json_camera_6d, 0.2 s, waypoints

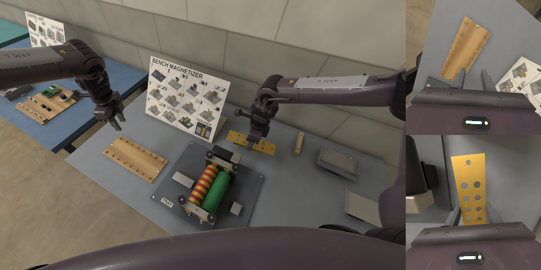R 208 31 720, 0 58 81, 39 -75 54, 56. L -329 -46 658, 0 59 81, 8 -81 59, 36. Base. Camera 1509, 0 -59 -81
{"right": {"position": [0.208, 0.031, 0.720], "rotation": [-0.919, -0.321, 0.227, 0.393, -0.745, 0.539], "gripper": 0.056}, "left": {"position": [-0.329, -0.046, 0.658], "rotation": [-0.997, -0.062, 0.043, 0.076, -0.807, 0.586], "gripper": 0.036}, "base": [0.000, 0.000, 0.000]}

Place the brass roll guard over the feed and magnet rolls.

{"right": {"position": [0.194, 0.021, 0.686], "rotation": [-0.970, -0.200, 0.141, 0.245, -0.785, 0.569], "gripper": 0.053}, "left": {"position": [-0.329, -0.045, 0.658], "rotation": [-0.997, -0.062, 0.043, 0.076, -0.807, 0.586], "gripper": 0.036}, "base": [0.000, 0.000, 0.000]}
